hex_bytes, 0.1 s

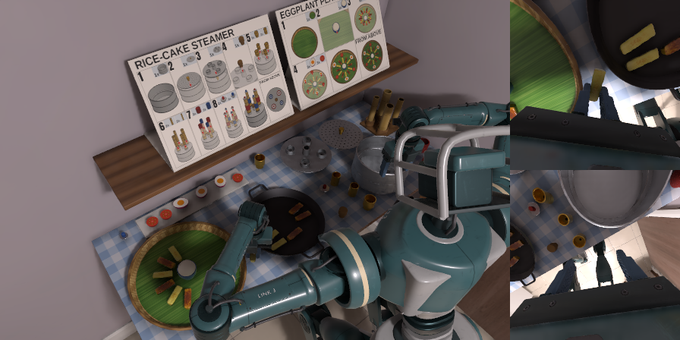R 454 903 829, 0 100 0, 95 0 32, 76. L -2 1033 597, 1 100 0, 100 -1 -7, 18. Base. Camera 1090, 0 74 67, 100 0 0

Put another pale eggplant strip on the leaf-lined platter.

8008008008008008004F378074B7FF80B803726DC4800800800
